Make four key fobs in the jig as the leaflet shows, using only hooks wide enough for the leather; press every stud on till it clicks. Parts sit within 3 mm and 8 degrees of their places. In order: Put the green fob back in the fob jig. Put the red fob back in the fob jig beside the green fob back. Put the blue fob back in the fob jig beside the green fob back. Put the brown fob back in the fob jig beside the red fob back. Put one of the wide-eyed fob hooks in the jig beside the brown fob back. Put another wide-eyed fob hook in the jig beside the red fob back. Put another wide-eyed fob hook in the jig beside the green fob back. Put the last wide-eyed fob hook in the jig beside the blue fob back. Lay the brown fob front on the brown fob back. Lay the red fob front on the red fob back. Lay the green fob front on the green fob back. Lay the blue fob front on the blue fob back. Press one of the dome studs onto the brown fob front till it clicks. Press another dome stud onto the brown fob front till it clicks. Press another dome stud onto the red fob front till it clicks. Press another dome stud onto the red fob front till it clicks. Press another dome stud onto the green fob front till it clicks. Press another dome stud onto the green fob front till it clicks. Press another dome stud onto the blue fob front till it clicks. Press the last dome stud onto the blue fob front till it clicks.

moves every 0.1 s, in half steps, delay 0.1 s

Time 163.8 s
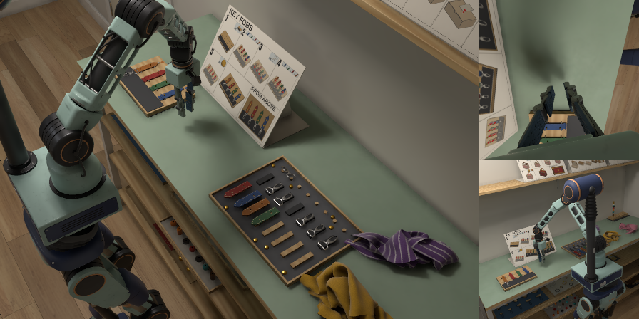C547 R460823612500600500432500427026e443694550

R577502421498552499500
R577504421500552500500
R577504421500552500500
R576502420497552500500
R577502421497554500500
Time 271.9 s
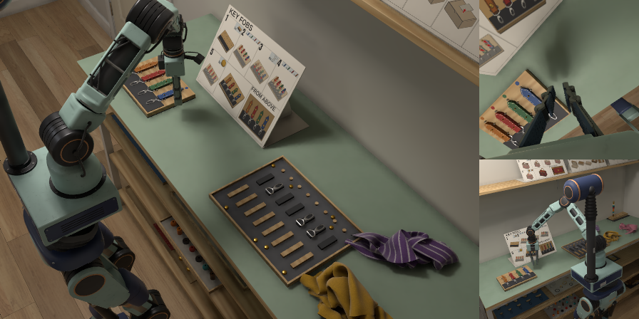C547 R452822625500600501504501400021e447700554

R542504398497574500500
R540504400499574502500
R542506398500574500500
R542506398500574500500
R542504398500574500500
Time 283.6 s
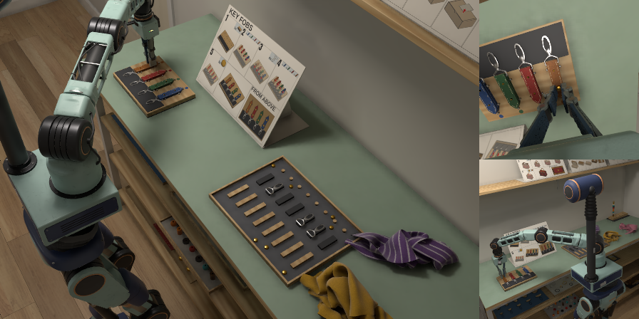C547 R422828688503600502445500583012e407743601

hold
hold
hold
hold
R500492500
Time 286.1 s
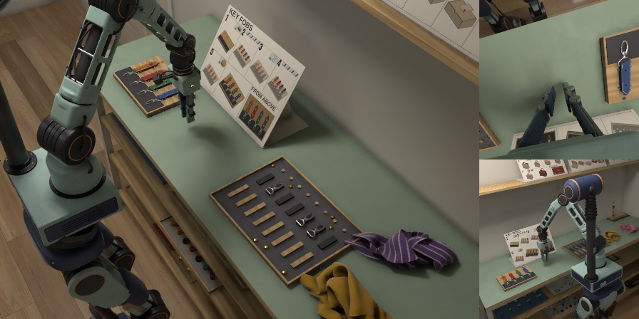C547 R461823605501600502443499582021e427688557

R546504402
R546504402
R545504403
R547504405
R548504403497498500500
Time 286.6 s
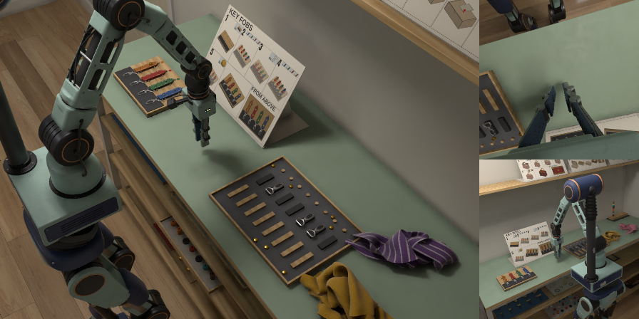C547 R474824578501600502443499582021e433684544

R548504403
R545504403
R546504402
R547504405
R547504405
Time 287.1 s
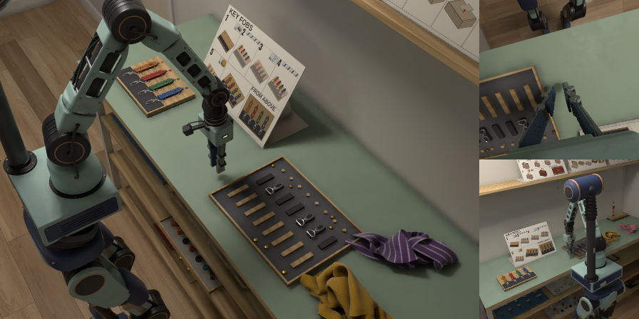C547 R486825551501600501442500582021e439684531

R547504405
R548504403
R548504403e526512447
R547504405499498502500e525516446
R547504405e524518450
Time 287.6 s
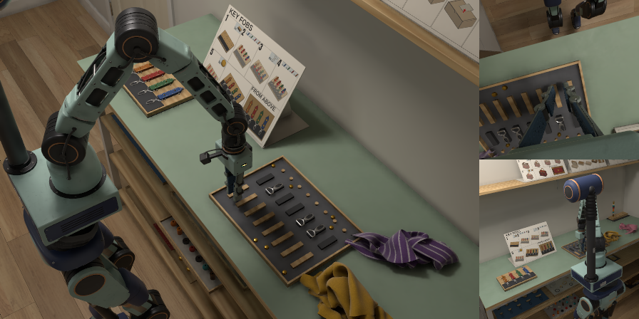C547 R499826524500600501442500582021e446686517

R547506405
R545506406
R542504414
R537502427
R525502448
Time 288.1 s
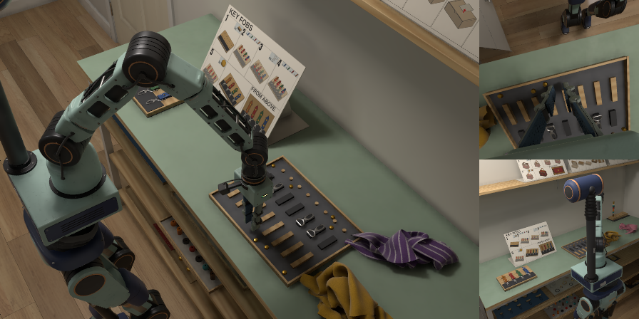C547 R511827499499600501442499581021e452692503

R515502468
R505500487
R502500497
hold
hold
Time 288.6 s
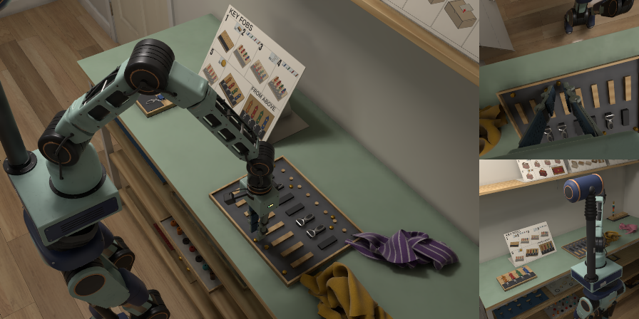C547 R513827493500600500442500581021e454694499

hold
R498504499
R497510498
R495516496
R498520496
R500522497
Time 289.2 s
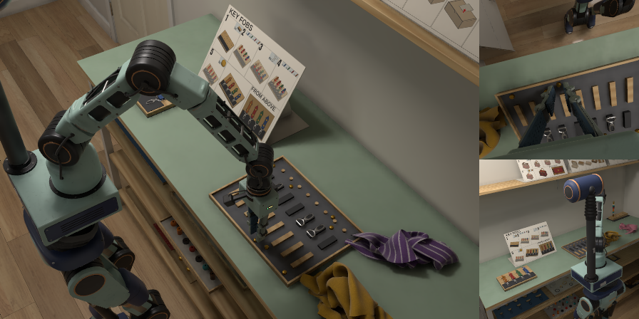C547 R513829493500600500442500581021e455695499

R500520500
R500516500
R500510500
R500506500
hold
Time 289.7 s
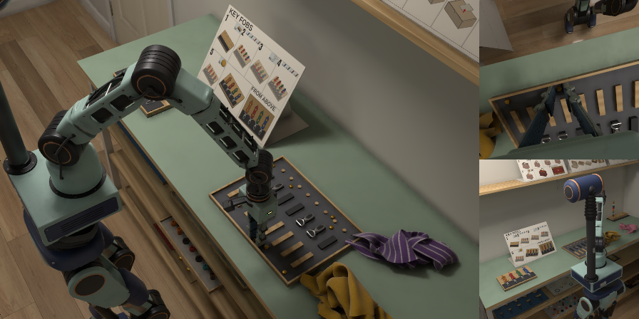C547 R513834493500600500442500581021e457697499

R500502500500500500486
hold
hold
hold
hold
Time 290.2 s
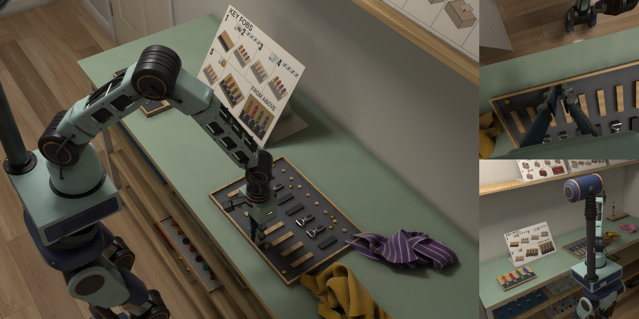C547 R513834493500600500442500581012e457697499

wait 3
R500492500
R500482500
R500470500
R500464500
R502466501
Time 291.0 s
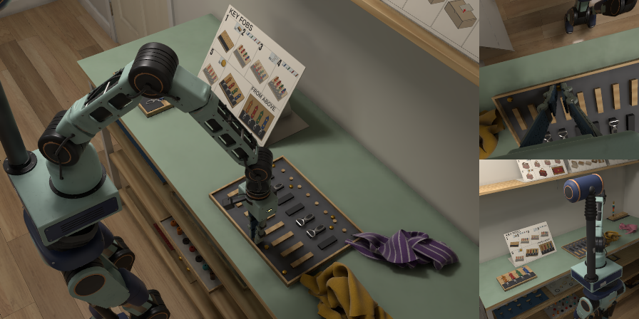C547 R513831493500600500442500581012e455695499

R502478501
R500488500
R500496500
hold
hold
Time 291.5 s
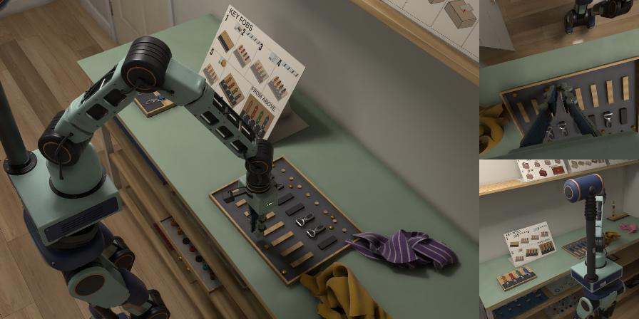C547 R513825493500600500442500581012e452692500

R495500509
R488500521
R476498544
R464498563
R457496581
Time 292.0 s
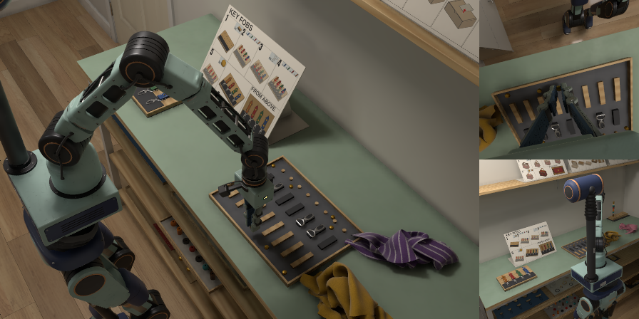C547 R509825500500600500442500581012e451691502

R451496591
R448496596
R445496597502502501500
R448496596
R448496596
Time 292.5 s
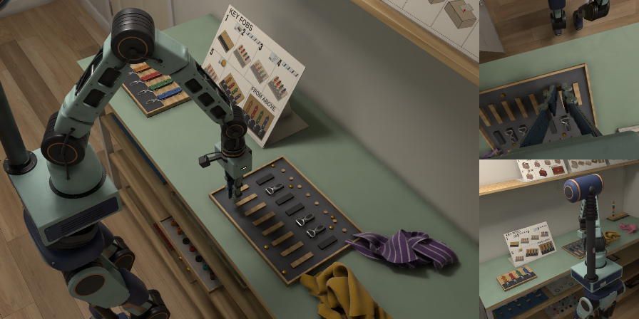C547 R496824525500600500442500582012e444685515

R449496595
R448496596
R446496598
R448498596499500502500
R449498595
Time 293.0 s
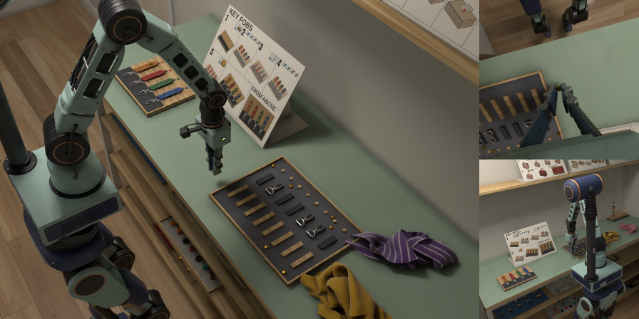C547 R482823552500600500442500582012e437682528

R449496595
R449496595
R448496596
R446498598502502501500
R449498595
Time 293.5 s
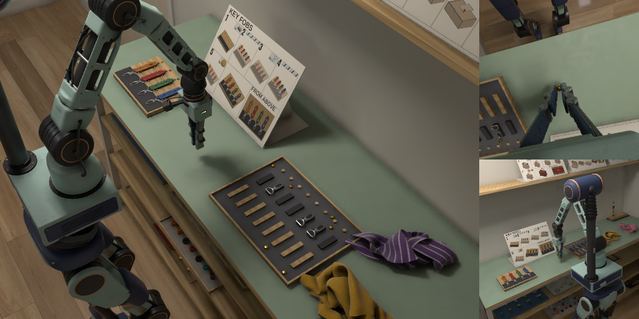C547 R468822578500600499443501582012e431682541

R449498595
R448496596
R448496596
R448498596
R449498597
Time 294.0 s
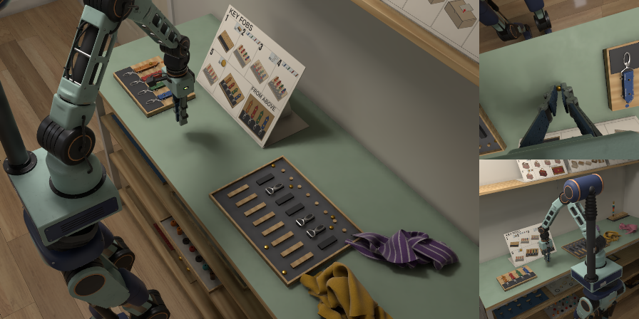C547 R454821605500600500443500582012e426685554

R449498597
R448496596
R448496596e484528546
R448498596e485532549
R450498596e481536551
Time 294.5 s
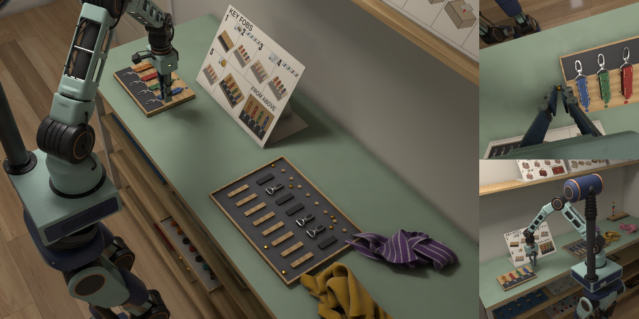C547 R440820631500600499443500582012e421692567

R449498597501502498500e478542551
R448498596e476546550
R446498598e474550553
R448496596
R448498596
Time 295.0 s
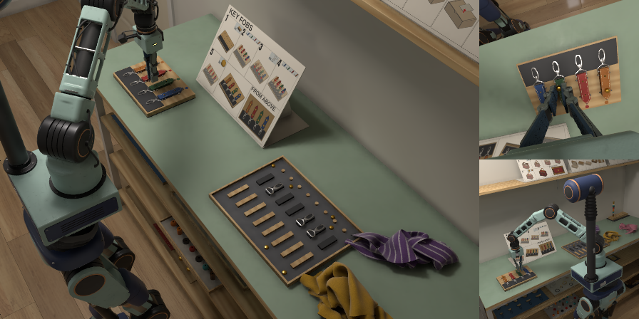C547 R426819658500600499444501583012e414704582

R450500593
R455504584
R461508573
R475514549
R487516526
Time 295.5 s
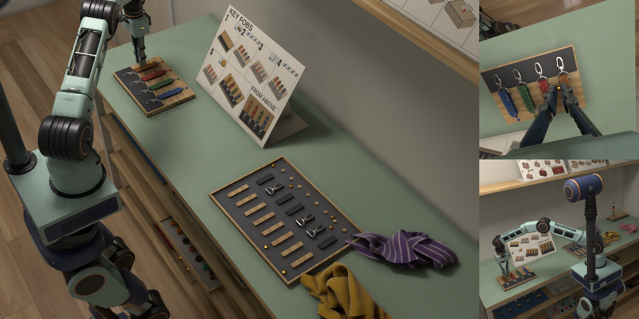C547 R414820680500600499445501583012e407725596

R497510510
R500502503502500501500
hold
R500500500
hold
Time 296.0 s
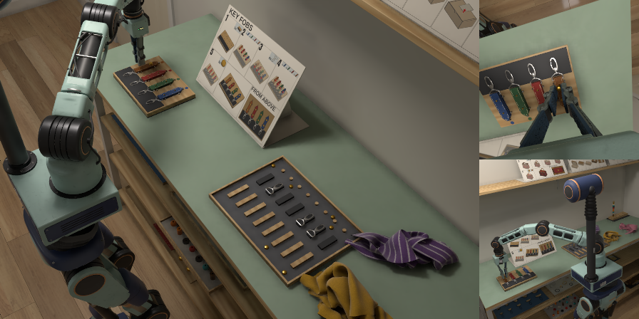C547 R413822682500600500445500583012e406729598

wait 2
R500506500
R500512500
R502518501
R502522501
R500522500
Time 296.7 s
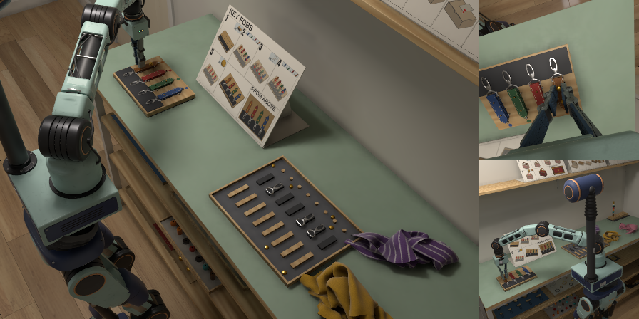C547 R413825682500600500444500583012e406731598

R499518502
R500514500
R500512500
hold
R500510500
R500502500
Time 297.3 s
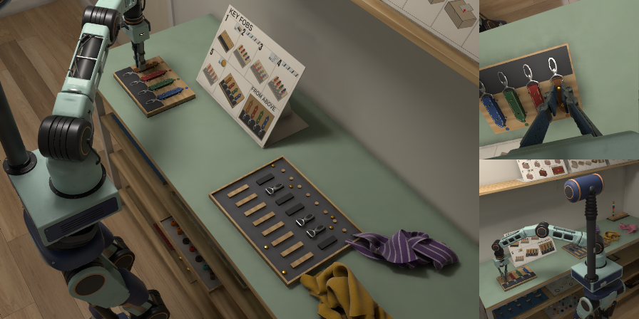C547 R413828682500600500444500583012e406733599

R500496500
R500494500
hold
hold
hold
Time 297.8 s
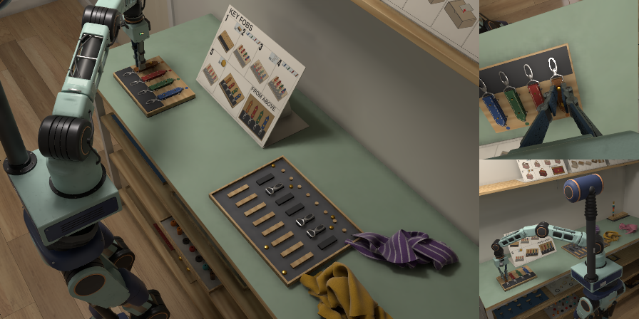C547 R413827682500600500444500583012e406732599

hold
hold
hold
R500498500
R500496500
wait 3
